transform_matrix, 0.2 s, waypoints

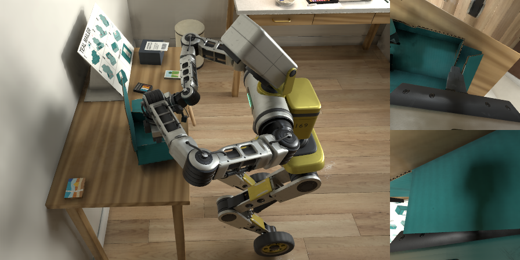R 504 -101 51, 87 -5 -49, 5 100 0, 2. L 446 84 84, 0 1 -100, -18 98 1, 0. Base. Camera 357 860 985, -4 -68 -73, -100 6 0
right matrix: -0.488 0.054 0.871 0.504 0.027 0.999 -0.047 -0.101 -0.872 0.001 -0.489 0.051; gripper: 0.002
left matrix: -0.983 -0.182 0.000 0.446 -0.182 0.983 0.009 0.084 -0.002 0.009 -1.000 0.084; gripper: 0.000
base: 0.000 0.000 0.000

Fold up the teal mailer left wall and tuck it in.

right matrix: -0.544 0.054 0.837 0.505 0.026 0.999 -0.048 -0.101 -0.839 -0.005 -0.544 0.046; gripper: 0.000
left matrix: -0.983 -0.183 0.000 0.447 -0.183 0.983 0.008 0.084 -0.001 0.008 -1.000 0.081
